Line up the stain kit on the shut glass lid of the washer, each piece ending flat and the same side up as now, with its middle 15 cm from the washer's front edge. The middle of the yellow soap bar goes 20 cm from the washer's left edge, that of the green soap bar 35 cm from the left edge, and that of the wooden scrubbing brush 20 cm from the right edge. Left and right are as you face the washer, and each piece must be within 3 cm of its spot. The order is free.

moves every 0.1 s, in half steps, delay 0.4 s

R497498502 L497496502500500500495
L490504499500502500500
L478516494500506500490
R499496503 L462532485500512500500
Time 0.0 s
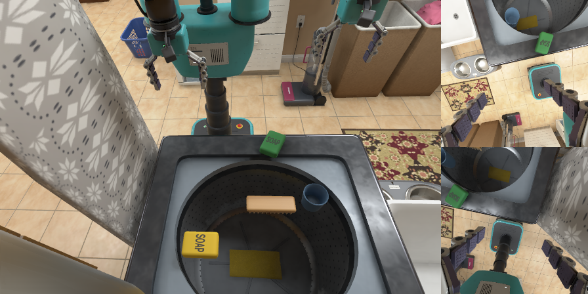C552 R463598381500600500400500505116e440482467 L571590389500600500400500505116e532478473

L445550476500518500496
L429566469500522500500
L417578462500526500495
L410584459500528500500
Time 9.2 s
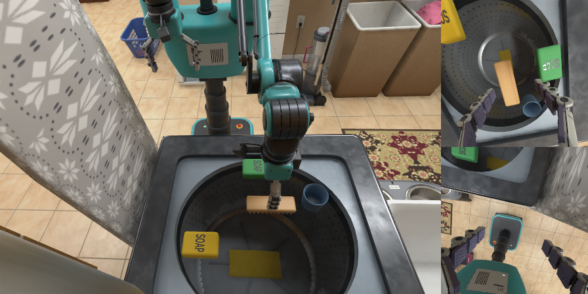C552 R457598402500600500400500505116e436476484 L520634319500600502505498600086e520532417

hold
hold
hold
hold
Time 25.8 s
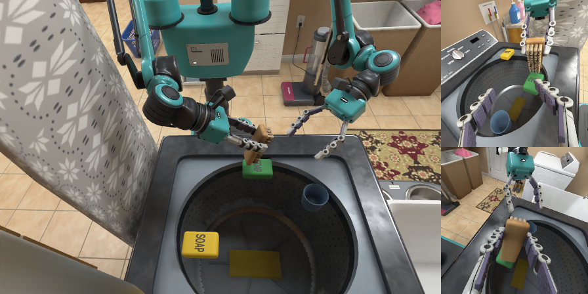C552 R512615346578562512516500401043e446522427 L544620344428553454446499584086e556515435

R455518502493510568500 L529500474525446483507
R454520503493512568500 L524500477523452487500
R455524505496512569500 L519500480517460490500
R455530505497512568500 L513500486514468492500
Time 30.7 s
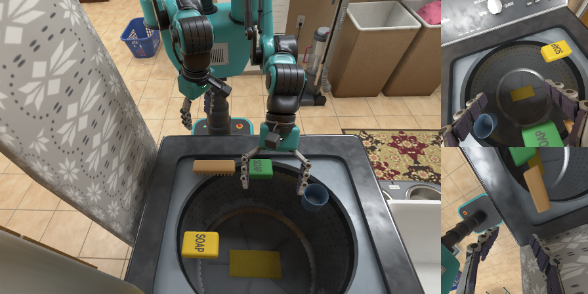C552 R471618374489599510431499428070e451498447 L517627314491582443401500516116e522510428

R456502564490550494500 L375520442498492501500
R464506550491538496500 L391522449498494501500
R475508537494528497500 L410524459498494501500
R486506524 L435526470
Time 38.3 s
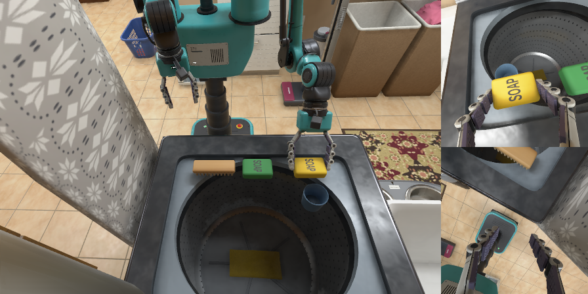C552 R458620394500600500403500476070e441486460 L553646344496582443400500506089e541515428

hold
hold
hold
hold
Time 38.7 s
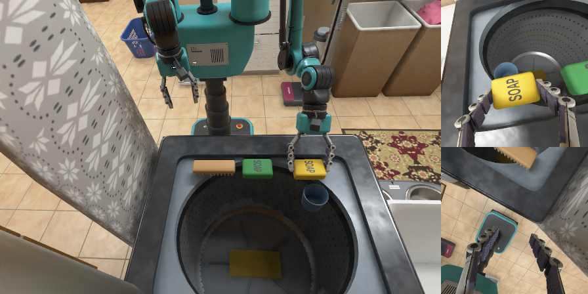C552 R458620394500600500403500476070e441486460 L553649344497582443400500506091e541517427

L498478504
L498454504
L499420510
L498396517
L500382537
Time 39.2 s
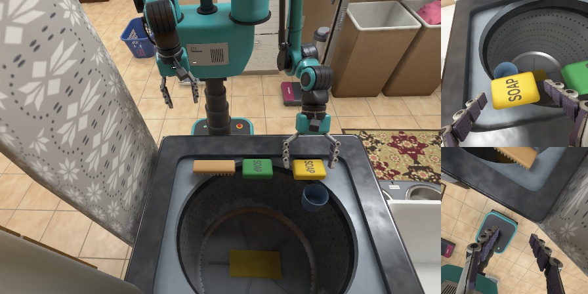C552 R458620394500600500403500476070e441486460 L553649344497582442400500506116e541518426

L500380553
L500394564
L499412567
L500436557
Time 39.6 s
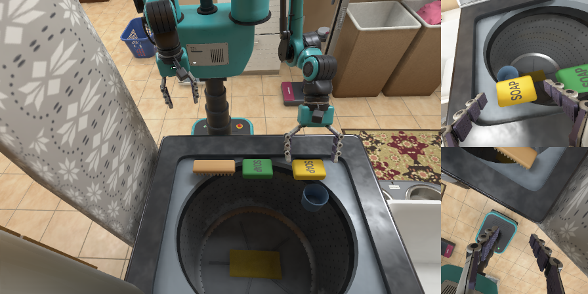C552 R458620394500600500403500476070e441486460 L553640345497582443400500506116e540509432

L500454544
L500474528
hold
hold
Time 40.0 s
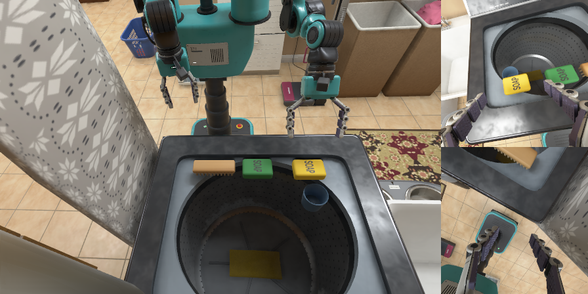C552 R458620394500600500403500476070e441486460 L553622354497582443400500506116e537495445

hold
hold
hold
hold
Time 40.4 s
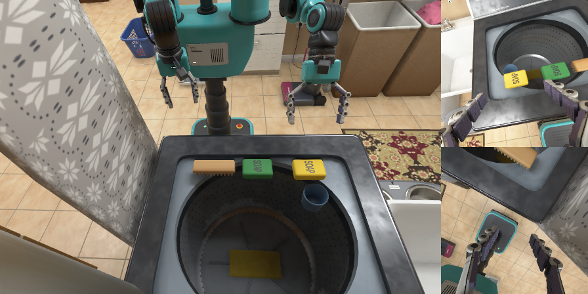C552 R458620394500600500403500476070e441486460 L554617359497582442400500506116e536490451

hold
hold
hold
hold
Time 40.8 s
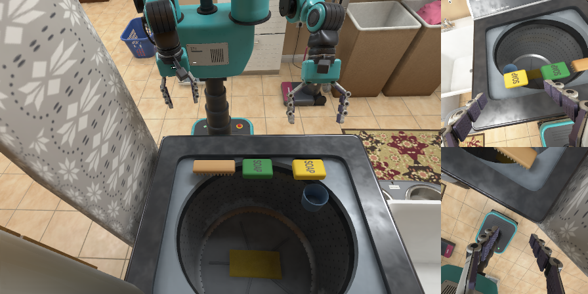C552 R458620394500600500403500476070e441486460 L554617359497582442400500506116e536490451

hold
hold
hold
hold
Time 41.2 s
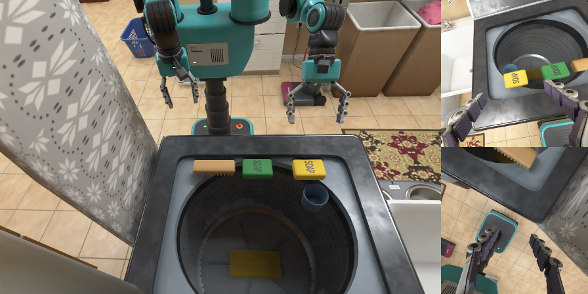C552 R458620394500600500403500476070e441486460 L554617359497582442400500506116e536490451

done
